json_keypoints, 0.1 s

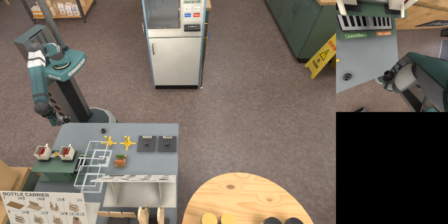R 392 -411 981, 20 71 -68, -61 -45 -65, 18, tips 15 23 124, 15 69 125, 7 44 63. Base. Camera 1364 -971 2067, -27 59 -76, 93 36 -5
{"arm": {"points": [368.0, -495.4, 1062.1, 404.2, -402.0, 993.3, 380.6, -419.2, 968.2], "thumb": [15.2, 23.0, 124.1], "index": [15.1, 69.0, 125.2], "middle": [6.6, 44.1, 63.4]}, "base": [0.0, 0.0, 0.000]}

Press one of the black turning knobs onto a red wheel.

{"arm": {"points": [370.9, -494.6, 1062.2, 402.3, -404.6, 988.3, 387.8, -415.2, 973.0], "thumb": [16.7, 42.0, 119.2], "index": [17.7, 50.6, 119.7], "middle": [6.6, 44.1, 63.3]}, "base": [-5.0, 0.0, -0.025]}
